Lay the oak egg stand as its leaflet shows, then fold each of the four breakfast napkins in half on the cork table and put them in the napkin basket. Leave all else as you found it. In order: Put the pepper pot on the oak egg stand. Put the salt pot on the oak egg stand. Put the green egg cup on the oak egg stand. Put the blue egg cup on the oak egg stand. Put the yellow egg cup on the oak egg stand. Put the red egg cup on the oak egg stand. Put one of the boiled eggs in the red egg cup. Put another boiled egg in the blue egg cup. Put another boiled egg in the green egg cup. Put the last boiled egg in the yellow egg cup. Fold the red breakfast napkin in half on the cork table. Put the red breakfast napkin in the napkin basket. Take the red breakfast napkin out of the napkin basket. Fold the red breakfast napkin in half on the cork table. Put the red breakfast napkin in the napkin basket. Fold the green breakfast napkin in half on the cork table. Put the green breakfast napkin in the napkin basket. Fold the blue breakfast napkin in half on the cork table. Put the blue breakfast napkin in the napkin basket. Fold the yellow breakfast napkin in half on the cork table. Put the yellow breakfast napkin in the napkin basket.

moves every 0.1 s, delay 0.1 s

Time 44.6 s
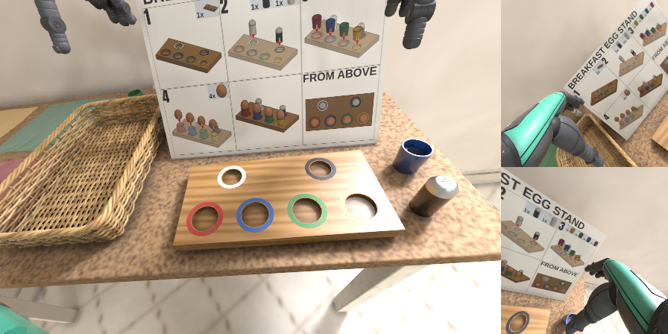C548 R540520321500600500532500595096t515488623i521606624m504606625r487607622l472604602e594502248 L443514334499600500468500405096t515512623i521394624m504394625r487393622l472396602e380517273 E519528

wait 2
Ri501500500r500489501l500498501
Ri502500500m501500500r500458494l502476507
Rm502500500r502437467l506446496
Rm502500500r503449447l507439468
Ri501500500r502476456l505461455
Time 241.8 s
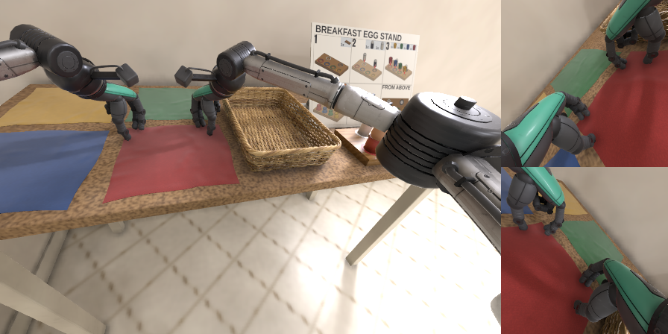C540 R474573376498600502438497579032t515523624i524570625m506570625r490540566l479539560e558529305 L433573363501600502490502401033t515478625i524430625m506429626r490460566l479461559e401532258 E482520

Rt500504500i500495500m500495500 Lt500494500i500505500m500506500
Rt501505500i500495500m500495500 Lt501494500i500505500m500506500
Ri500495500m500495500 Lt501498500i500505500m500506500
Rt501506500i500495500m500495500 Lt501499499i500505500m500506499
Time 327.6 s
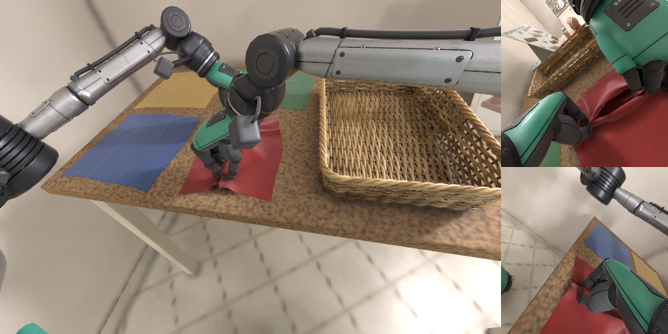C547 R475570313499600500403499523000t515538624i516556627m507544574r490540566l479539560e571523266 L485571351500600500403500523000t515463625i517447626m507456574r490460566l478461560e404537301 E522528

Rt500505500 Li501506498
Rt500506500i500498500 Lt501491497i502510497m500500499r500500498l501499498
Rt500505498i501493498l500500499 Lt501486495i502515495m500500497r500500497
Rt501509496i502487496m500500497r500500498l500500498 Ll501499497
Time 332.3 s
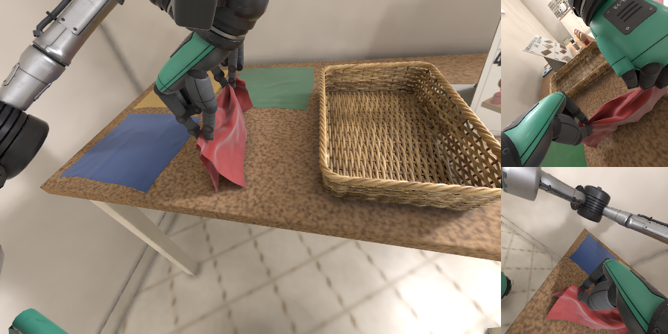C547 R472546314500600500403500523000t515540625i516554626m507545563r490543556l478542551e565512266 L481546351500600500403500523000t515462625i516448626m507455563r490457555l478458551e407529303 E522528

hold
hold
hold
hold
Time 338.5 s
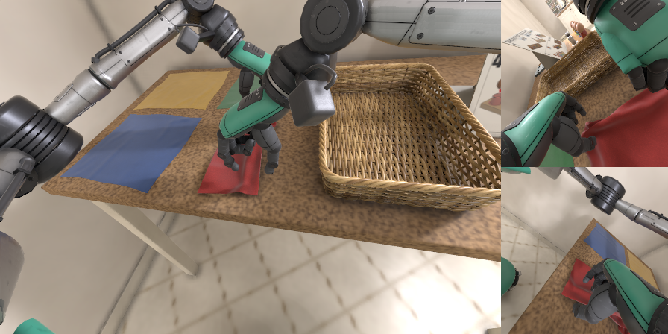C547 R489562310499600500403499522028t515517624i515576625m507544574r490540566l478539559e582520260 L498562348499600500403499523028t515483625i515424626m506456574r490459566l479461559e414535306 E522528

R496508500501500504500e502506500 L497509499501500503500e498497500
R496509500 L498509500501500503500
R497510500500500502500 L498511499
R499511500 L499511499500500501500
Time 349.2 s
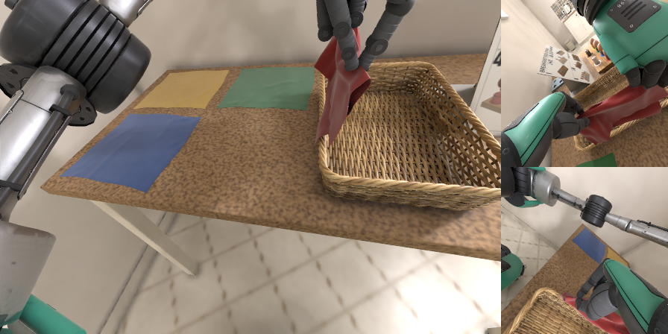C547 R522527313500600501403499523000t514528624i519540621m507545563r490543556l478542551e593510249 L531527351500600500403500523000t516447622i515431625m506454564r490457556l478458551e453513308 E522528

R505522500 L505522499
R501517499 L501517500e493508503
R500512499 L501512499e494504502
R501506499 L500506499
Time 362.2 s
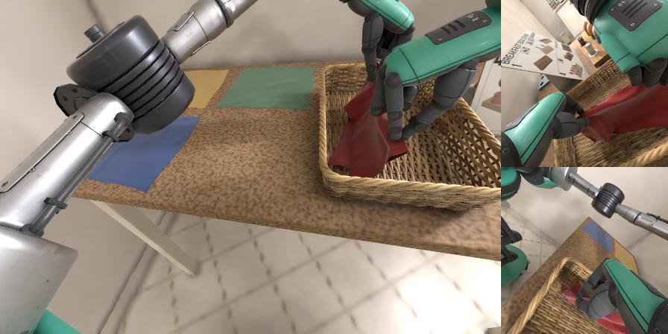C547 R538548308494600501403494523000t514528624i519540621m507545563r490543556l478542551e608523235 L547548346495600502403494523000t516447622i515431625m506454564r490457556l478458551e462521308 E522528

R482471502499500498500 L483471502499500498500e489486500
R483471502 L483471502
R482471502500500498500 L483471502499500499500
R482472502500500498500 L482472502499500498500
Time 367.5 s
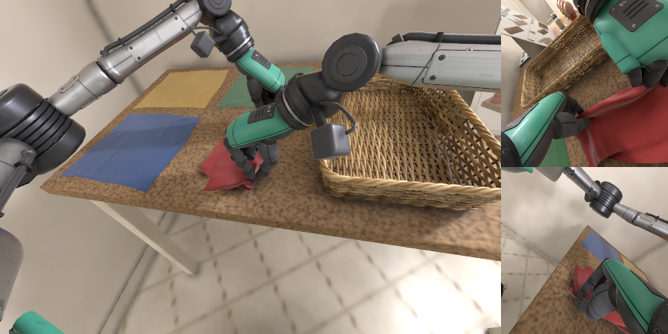C547 R487567310483598504404483523000t514528624i519540622m507545563r490543556l478542551e587523257 L496567349483598504404482523000t516447622i515431625m506454564r490457556l478458551e416532307 E522528

Ri497521504m500498508r500498509l501498507
Ri498516502m499500507l500499505
Rt500500501i499506501r500500504l500499503
Rm500500502
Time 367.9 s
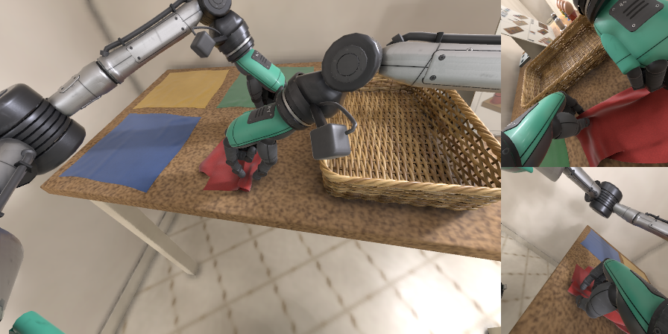C547 R487567310483599504404483523005t515532624i516560626m506543572r490540565l479540558e587523257 L496567349483598504404482523000t516447622i515431625m506454564r490457556l478458551e416532307 E522528

Rm500500501
hold
R500499500
R500498500
R500497499500500499500i500500499
R499496499500500498500
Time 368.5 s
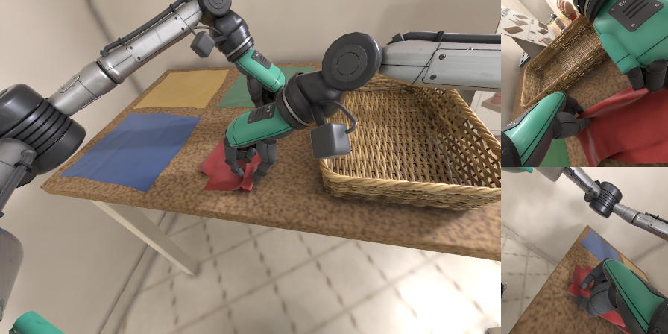C547 R487567310483598504404483523006t515532625i515562626m506544574r490540566l479539559e587523257 L496567349483598504404482523000t516447622i515431625m506454564r490457556l478458551e416532307 E522528

R498495500500500497500
R497491500499500497500
R495486500499500496500
R491485499499500495500
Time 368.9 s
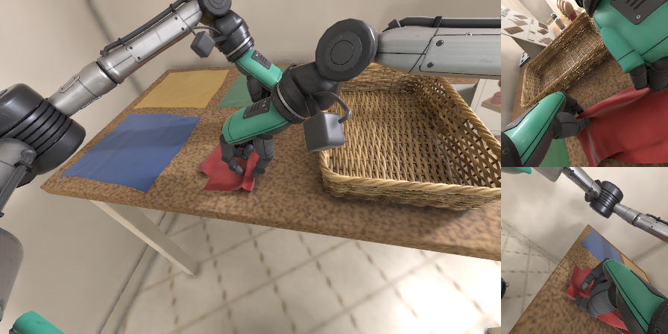C547 R486565310487599503404486523006t515532625i516562625m506544574r490540566l479539559e585520258 L496567349483598504404482523000t516447622i515431625m506454564r490457556l478458551e416532307 E522528

R485490498499500495500
R481495498499500495500
R479499498499500496500e479489508
R479502497499500496500
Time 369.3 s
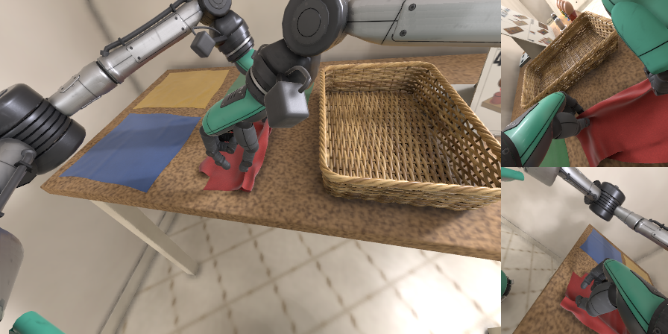C547 R482561310493600502403493523006t515532625i516562625m506544574r490540566l479539559e578515261 L496567349483598504404482523000t516447622i515431625m506454564r490457556l478458551e416532307 E522528

R481505497500500496500
R484510498500500497500
R489514499
R495517499
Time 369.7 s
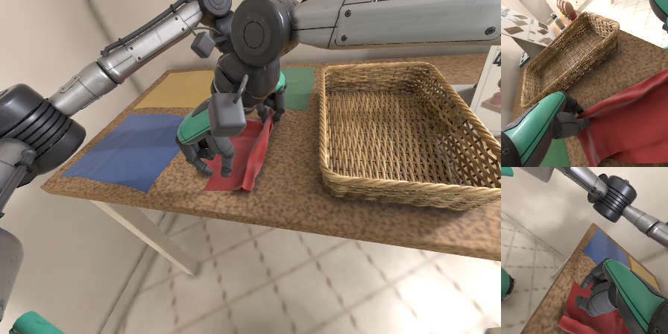C547 R473563309500600500403500523006t515532625i516562625m506544574r490540566l479539559e570513265 L496567349483598504404482523000t516447622i515431625m506454564r490457556l478458551e416532307 E522528

R499516499 L500499500
R500512499
R500509500e499502501
R499506500e499499500
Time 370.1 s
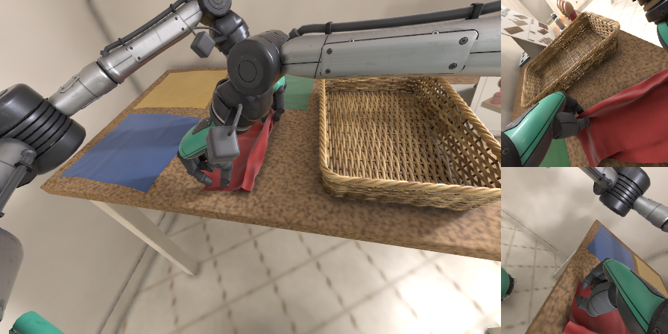C547 R471570309500600500403500523006t515532625i516562625m506544574r490540566l479539559e569516266 L496567349483598504404482523000t516447622i515431625m506454564r490457556l478458551e416532307 E522528

hold
hold
R500504500
Rt501501499
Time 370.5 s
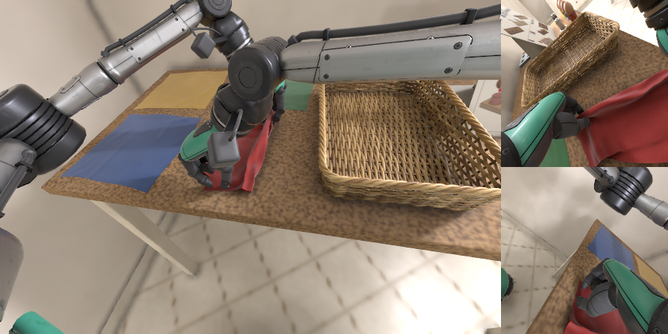C547 R471570309500600500403500523007t515531625i516562625m506544574r490540566l479539559e569515266 L496567349483598504404482523000t516447622i515431625m506454564r490457556l478458551e416532307 E522528

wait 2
R499504500
R497503501t501503500i500499500
R495503502t501508499i501495499m500500497r500500498l500501499
R493504502t501513497i501492498r500500497l501500497
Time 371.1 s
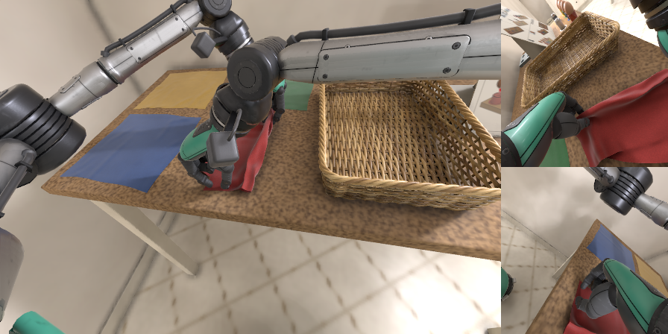C547 R471570309500600500403500523007t515530624i516561625m506544574r490540566l479539559e568515266 L496567349483598504404482523000t516447622i515431625m506454564r490457556l478458551e416532307 E522528

R491504502m500500497
R490504503t500504499i499506501m500500502r500500501l500500501
R489503503m500500502l500500502
R490503503t499499500
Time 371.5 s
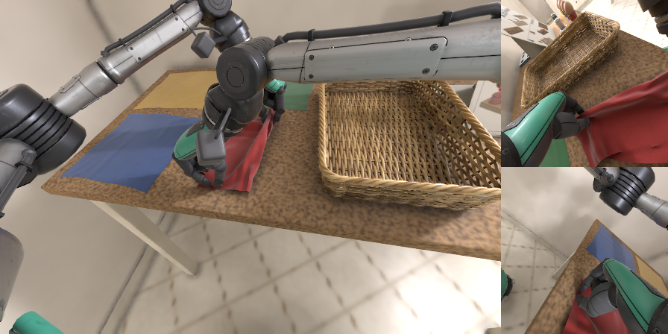C547 R468571310500600500403500523001t516533624i517555623m506544572r490540564l479539557e565516267 L496567349483598504404482523000t516447622i515431625m506454564r490457556l478458551e416532307 E522528

R491504503t499503500i499503501m500500501r500500501l500500501
R492504503t499507499
R493504503t499511498
R495504503t499514497
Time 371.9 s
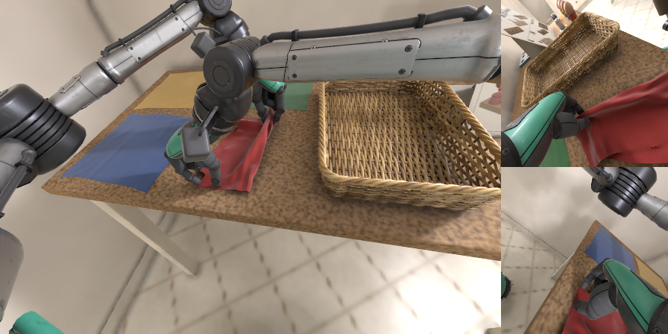C547 R465570311500600500403500523016t516522626i515562625m506544574r490540566l479539559e562516268 L496567349483598504404482523000t516447622i515431625m506454564r490457556l478458551e416532308 E522528

Rt499516497
Rt499516497
R498504500t499513497
Rt500509498
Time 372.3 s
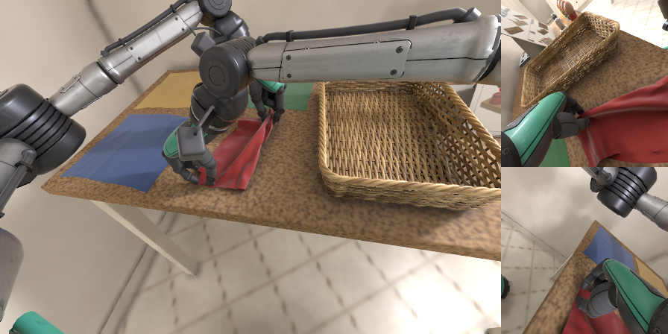C547 R464570312500600500403500523005t514532624i515561625m506544574r490540566l479539559e561517268 L496567349483598504404482523000t516447622i515431625m506454564r490457556l478458551e416532307 E522528

Rt500504499
Rt501500500
Rt500498501i499504501
R500500499t500496501e501506501
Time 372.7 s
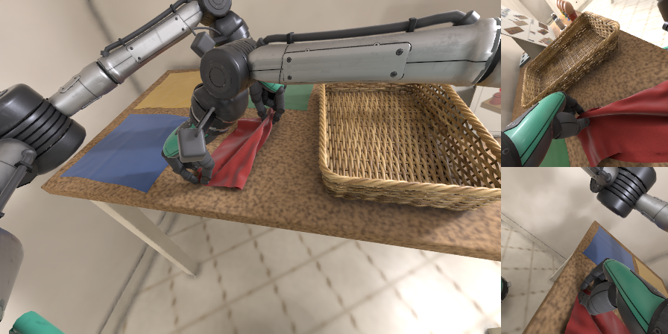C547 R463571312499600500403499523000t514540622i516560625m506544574r490540566l479539559e561517268 L496567349483598504404482523000t516447622i515431625m506454564r490457556l478458551e416532307 E522528

R500497499t500495501e501506501
R500492500t501495501i499504501e500506501
R500487501t501496501i500501500e499503501
R500489500t500497501i500499500
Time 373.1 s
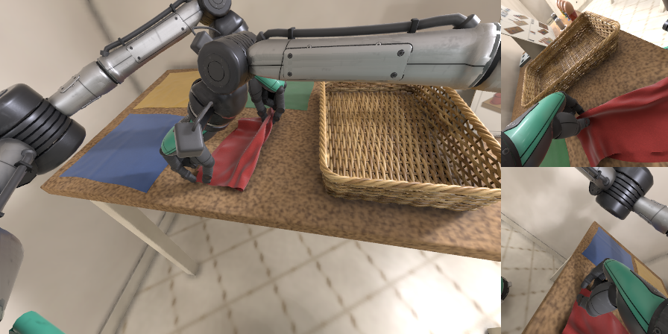C547 R464568312499600500403500523005t515534624i515564626m506544574r490540566l479539559e561519269 L496567349483598504404483523000t516447622i515431625m506454564r490457556l478458551e416532307 E522528

hold
Rt500499500
hold
Rt500499500i500501500
R503495500t500493500i500506500
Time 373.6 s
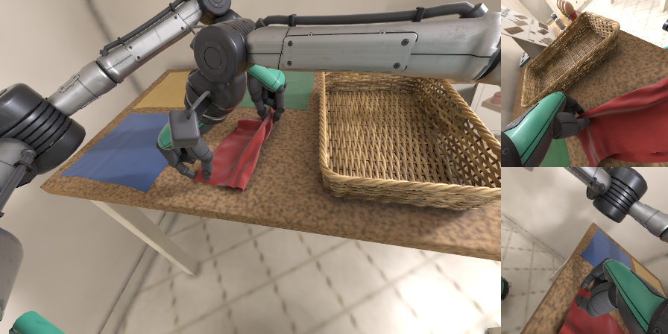C547 R463566312500600500403500523006t515532624i515562626m506544574r490540566l479539559e561519269 L496567349483598504404482523000t516447622i515431625m506454564r490457556l478458551e416532307 E522528

R507488500t501488500i500512500
R512489501t500483500i499516500
R517494501t500487500
R519498501i500507500
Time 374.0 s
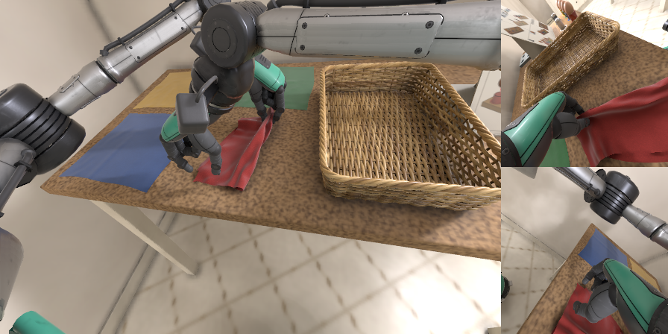C547 R467563312500600500403500523027t515518624i515576626m506544574r490540566l479539559e564518268 L496567349483598504404483523000t516447622i515431625m506454564r490457556l478458551e416532307 E522528

R519499501
R519500501
R519501501e514501495
R515507501e511501496
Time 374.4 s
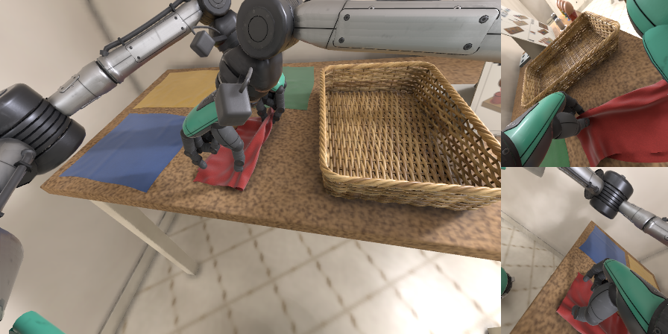C547 R476562312499600500403499523034t515513624i515580626m506544574r490540566l479539559e570519266 L496567349483598504404483523000t516447622i515431625m506454564r490457556l478458551e416532307 E522528

R510513500
R505515500
R502514500
R500511499
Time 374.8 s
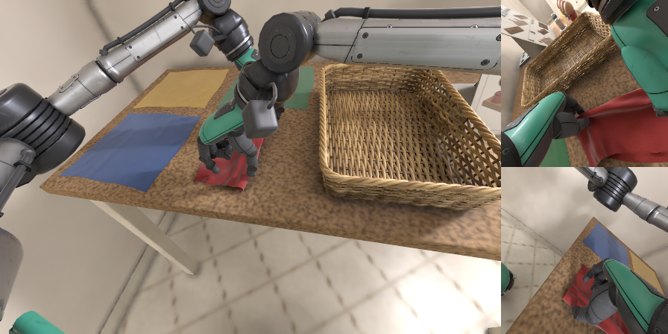C547 R479567313499600500403499523034t515513624i515580626m506544574r490540566l479539559e574520264 L496567349483598504404482523000t516447622i515431625m506454564r490457556l478458551e416532307 E522528

R500508499
R500504500
hold
R500503500
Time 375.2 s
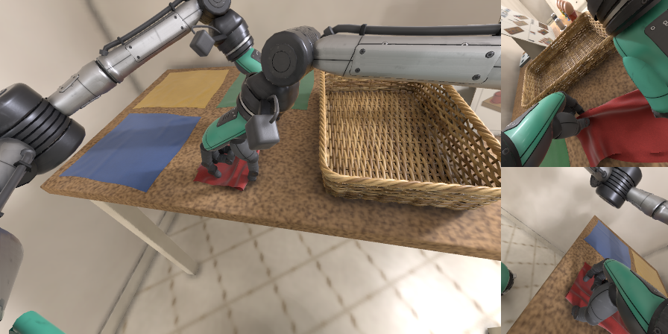C547 R479570313499600500403499523034t515513624i515580626m506544574r490540566l479539559e575522265 L496567349483598504404482523000t516447622i515431625m506454564r490457556l478458551e416532307 E522528

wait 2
Rt500505500i500495500
R499502500t500506500
hold
R499503501t500504500i500494500
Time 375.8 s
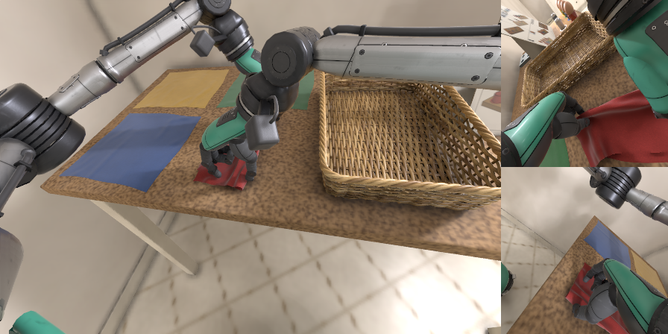C547 R479570313499600500403499523029t515517624i515578626m506544574r490540566l479539559e575522265 L496567349483598504404482523000t516447622i515431625m506454564r490457556l478458551e416532307 E522528

R499503501t500504500
R499503500t500504500i500495500
R499503500t500504500i500494500
Rt500504500i500494500
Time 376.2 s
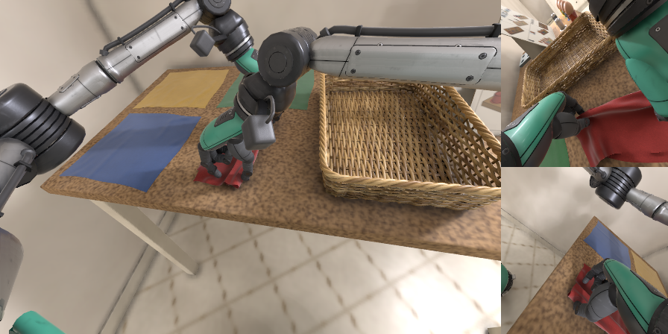C547 R478570313499600500403499523023t515521624i515575626m506544574r490540566l479539559e574522265 L496567349483598504404482523000t516447622i515431625m506454564r490457556l478458551e416532307 E522528

R500503501t500504500i500494500
R500503501t500504500i500493500
R500503501t500504500i500493500
R500503500t500504500i500492499
